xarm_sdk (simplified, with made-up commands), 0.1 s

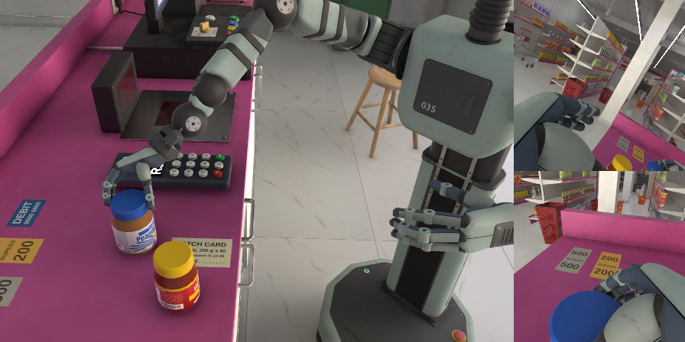R 733 -311 113, 57 44 -70, 62 -79 1, 73, tips 13 -11 103, 18 74 105, 3 75 105, -10 74 102. L 555 165 323, 6 -98 -17, -99 -5 -9, 81, tips 13 10 103, 18 -89 104, 3 -89 105, -11 -90 102. Camera 1002 333 707, -54 -57 -62, -73 69 1
right.set_servo_cartesian([733.2, -311.0, 112.9, 178.9, -45.7, 38.9])
right.set_gripper_position(771)
right.move_thumb(12.7, -11.0, 103.1)
right.move_index(17.6, 74.3, 105.2)
right.move_middle(3.5, 75.2, 105.3)
right.move_ring(-10.4, 73.7, 102.1)
left.set_servo_cartesian([554.8, 164.7, 323.4, -151.2, -79.1, -115.6])
left.set_gripper_position(850)
left.move_thumb(12.6, 10.3, 103.3)
left.move_index(17.8, -89.0, 104.3)
left.move_middle(3.3, -89.5, 105.3)
left.move_ring(-10.6, -90.1, 102.1)

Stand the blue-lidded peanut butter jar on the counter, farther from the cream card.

right.set_servo_cartesian([732.6, -310.3, 112.9, 179.0, -45.7, 38.9])
right.set_gripper_position(585)
right.move_thumb(12.7, 12.0, 107.1)
right.move_index(17.6, 63.3, 105.2)
right.move_middle(3.5, 71.2, 105.3)
right.move_ring(-10.4, 70.0, 102.2)
left.set_servo_cartesian([554.6, 164.9, 323.4, -150.9, -79.1, -115.9])
